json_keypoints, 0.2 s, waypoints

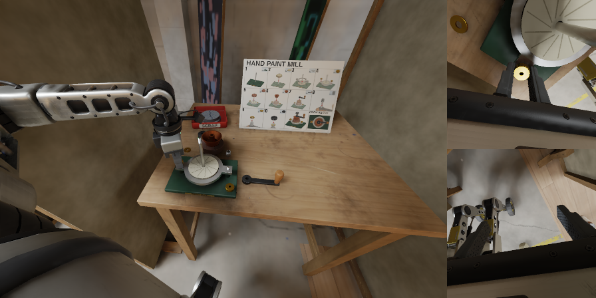R 269 -380 155, 0 0 -100, 0 -100 0, 110. L 349 300 67, -1 0 -100, -73 -68 0, 23. Base. Head 25 42. Camera 115 35 412, 67 31 -67, 42 -91 0
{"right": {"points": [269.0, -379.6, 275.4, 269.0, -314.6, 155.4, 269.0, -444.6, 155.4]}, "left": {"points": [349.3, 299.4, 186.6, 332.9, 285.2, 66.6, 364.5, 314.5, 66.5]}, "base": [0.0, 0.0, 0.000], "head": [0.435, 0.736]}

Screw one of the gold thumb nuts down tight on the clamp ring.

{"right": {"points": [269.3, -379.7, 275.2, 269.3, -314.7, 155.2, 269.3, -444.7, 155.2]}, "left": {"points": [350.3, 299.1, 186.9, 334.6, 295.7, 66.9, 365.5, 302.8, 66.8]}, "head": [0.434, 0.736]}
